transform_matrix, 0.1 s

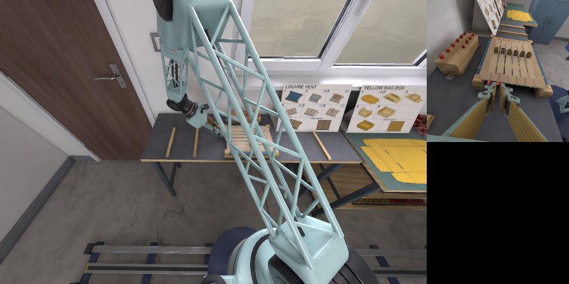R 683 158 47, 0 -70 -72, -100 0 0, 11. Base. Head 0 50. Camera 57 210 707, 64 0 -77, 0 -100 0
matrix: 0.001 -1.000 0.003 0.683 -0.717 -0.003 -0.697 0.158 0.697 -0.001 -0.717 0.047; gripper: 0.011
base: 0.000 0.000 0.000
head: 0.000 0.877

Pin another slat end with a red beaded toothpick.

matrix: 0.001 -1.000 0.003 0.683 -0.716 -0.003 -0.699 0.157 0.699 -0.001 -0.716 0.046; gripper: 0.026
base: 0.000 0.000 -0.001
